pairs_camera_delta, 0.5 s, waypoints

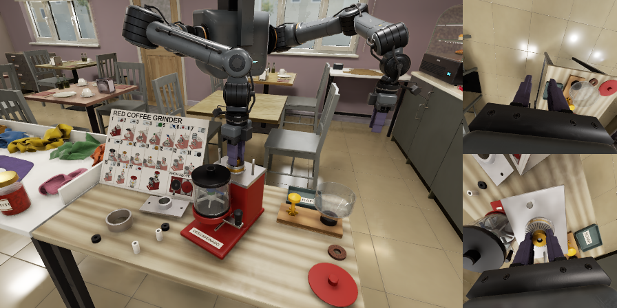R 15 15 776, -1 88 47, 58 -37 72, 27. L 508 -96 864, -1 88 47, -30 45 -84, 34. Base. Camera 1344, 1 -88 -47

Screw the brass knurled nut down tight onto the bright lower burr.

R: rotation rx=+0.0 ry=+4.1 rz=+2.2 grip=+15 | L: position x=+0 y=+0 z=+0 rotation rx=+0.0 ry=+0.0 rz=-0.1
